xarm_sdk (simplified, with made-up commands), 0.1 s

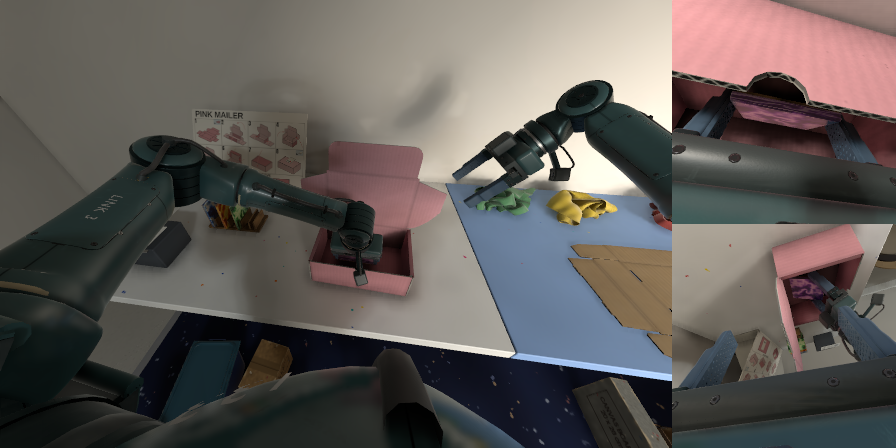R 585 -162 224, -6 61 -79, -100 -3 5, 108. L 496 53 29, 39 1 -92, -4 100 0, 89. Base. Head 13 42. Camera 110 19 493, 72 17 -67, 23 -97 0
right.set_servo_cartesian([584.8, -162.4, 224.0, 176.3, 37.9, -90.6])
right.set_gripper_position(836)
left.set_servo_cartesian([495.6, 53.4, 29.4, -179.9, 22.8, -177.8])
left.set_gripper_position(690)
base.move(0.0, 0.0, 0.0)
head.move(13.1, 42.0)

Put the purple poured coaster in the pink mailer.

right.set_servo_cartesian([585.6, -162.6, 223.3, 176.2, 37.9, -90.6])
left.set_servo_cartesian([490.1, 54.1, 9.7, -179.7, 21.4, -177.7])
left.set_gripper_position(610)
base.move(-0.1, 0.0, 0.0)
